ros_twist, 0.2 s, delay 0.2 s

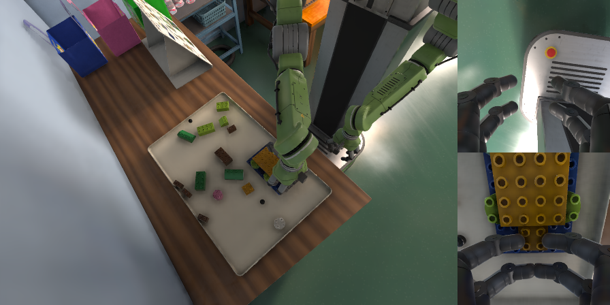R 438 185 785, 2 -1 -100, -100 0 -2, 17, tips 18 -16 129, 18 17 129, -18 6 127, -18 -6 127. L 124 192 559, 0 0 -100, 11 -99 0, 40, tips 18 28 146, 18 -28 146, -18 -28 146, -18 28 146. Base. Camera 640 332 1516, -15 -43 -89, -77 62 -17

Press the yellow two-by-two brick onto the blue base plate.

right_twist: {linear: {x: 0.001, y: -0.001, z: 0.047}, angular: {x: 0.00, y: 0.00, z: 0.00}}
right_gripper: {position: 0.022}
right_thumb: {thumb_x: 0.000, thumb_y: -0.011, thumb_z: 0.002}
right_index: {index_x: 0.000, index_y: 0.011, index_z: 0.001}
right_middle: {middle_x: 0.000, middle_y: 0.012, middle_z: 0.002}
right_ring: {ring_x: 0.000, ring_y: -0.012, ring_z: 0.002}
left_twist: {linear: {x: 0.000, y: 0.000, z: 0.000}, angular: {x: 0.00, y: 0.00, z: 0.00}}
left_gripper: {position: 0.040}
left_thumb: {thumb_x: 0.000, thumb_y: 0.000, thumb_z: 0.000}
left_index: {index_x: 0.000, index_y: 0.000, index_z: 0.000}
left_middle: {middle_x: 0.000, middle_y: 0.000, middle_z: 0.000}
left_ring: {ring_x: 0.000, ring_y: 0.000, ring_z: 0.000}
cmd_vel: {linear: {x: 0.000, y: 0.000}, angular: {z: 0.00}}
